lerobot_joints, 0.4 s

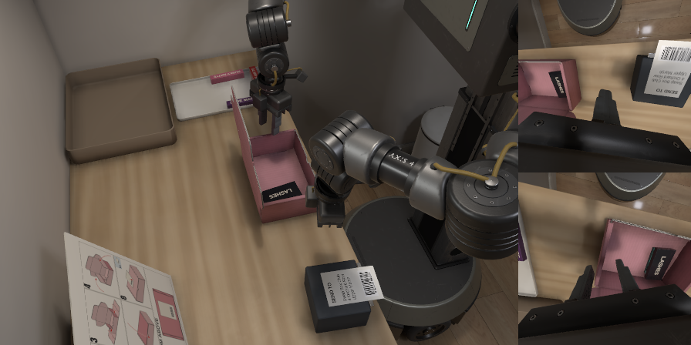R joints 84 14 -107 95 -70 -11 146, 497 -96 914, 6 2 -100, -43 90 -1, 40. L joints 82 44 -96 110 -72 -6 140, 470 251 954, 0 -17 -99, 26 95 -16, 0. Torso joints 838. Camera 713 780 1770, -13 -64 -76, -97 24 -3
{"right_j1.pos": 83.7, "right_j2.pos": 13.6, "right_j3.pos": -107.0, "right_j4.pos": 95.5, "right_j5.pos": -70.4, "right_j6.pos": -11.0, "right_j7.pos": 145.9, "right_grip.pos": 37, "left_j1.pos": 81.6, "left_j2.pos": 44.0, "left_j3.pos": -96.4, "left_j4.pos": 110.2, "left_j5.pos": -71.5, "left_j6.pos": -5.8, "left_j7.pos": 139.5, "left_grip.pos": 0, "t1.pos": 838.2}

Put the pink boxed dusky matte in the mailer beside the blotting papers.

{"right_j1.pos": 85.3, "right_j2.pos": 26.1, "right_j3.pos": -109.5, "right_j4.pos": 98.4, "right_j5.pos": -69.6, "right_j6.pos": -7.1, "right_j7.pos": 136.9, "right_grip.pos": 33, "left_j1.pos": 81.7, "left_j2.pos": 44.1, "left_j3.pos": -96.4, "left_j4.pos": 110.2, "left_j5.pos": -71.6, "left_j6.pos": -5.7, "left_j7.pos": 139.5, "left_grip.pos": 0, "t1.pos": 837.2}
